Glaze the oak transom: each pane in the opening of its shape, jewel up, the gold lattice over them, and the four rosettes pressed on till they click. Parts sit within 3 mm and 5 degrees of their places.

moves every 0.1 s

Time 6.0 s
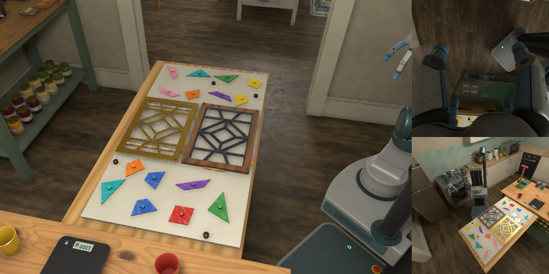C544 R697692546500600500423500437160t500407658i593500658m500593658r407500658e680636477

B500500422
B501500425
B501500429
B500500434
B500500439
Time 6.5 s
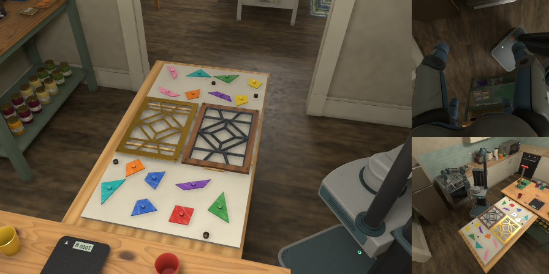C544 R730692529500600500407500463160t500407658i593500658m500593658r407500658e692636470

B501500445
B501500452
B500500459
R499499500 B500500467
B500500475
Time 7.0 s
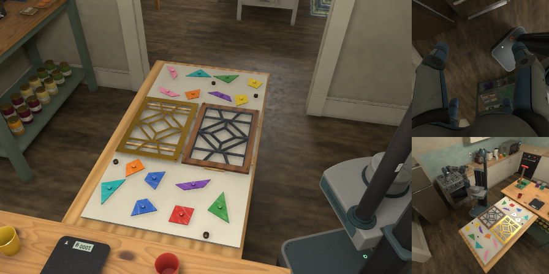C544 R745692517500600500402500478160t500407658i593500658m500593658r407500658e699636464

B500500484
R499500501 B500500492
B504500501
B515500511
B529501521
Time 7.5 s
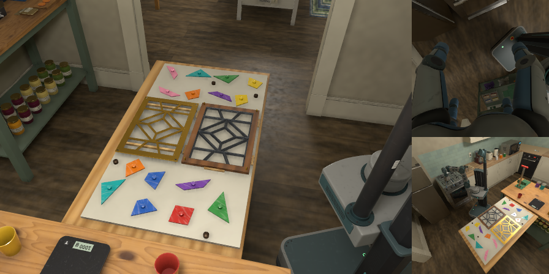C544 R744692521500600501402500478160t500407658i593500658m500593658r407500658e698636466

B542501530
R499499503 B551502535
B556502539
R499499501 B558502541
B557502538
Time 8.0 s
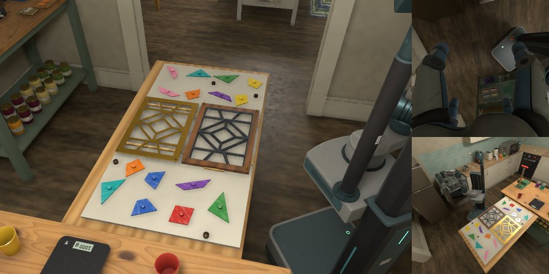C544 R725692557500600500406500466160t500407658i593500658m500593658r407500658e686636498

B551502535
B540501528
B528501518
R502500497 B514500508
B504500505
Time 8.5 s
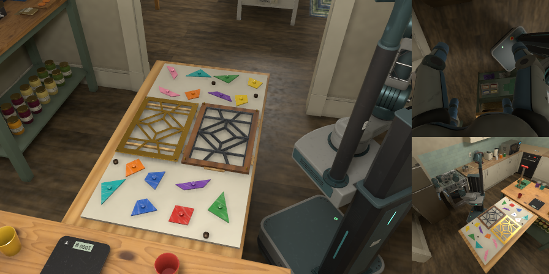C544 R708692581500600500410500457160t500407658i593500658m500593658r407500658e675636519

B501500511
B503500522
R498500502 B505500534
B506501544
B507501552
